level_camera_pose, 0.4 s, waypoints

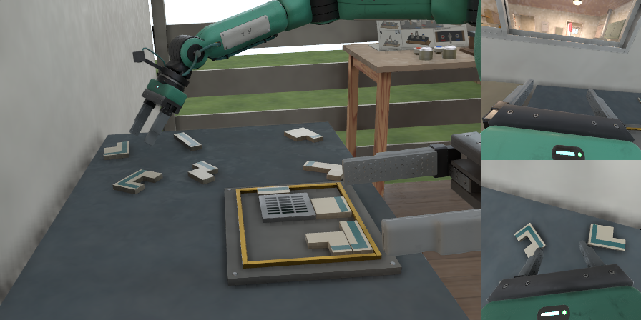R -232 342 1063, -52 79 -33, -53 0 85, 75. L 88 158 320, -100 7 -1, -1 7 100, 110. Base. Camera 414, -2 36 93, 100 5 0
R442586516448579467447500585075 L522539330400507499499507600110 B500500500

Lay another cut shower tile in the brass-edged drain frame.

R424590530441579482471500596075 L522540330400507499499507600110
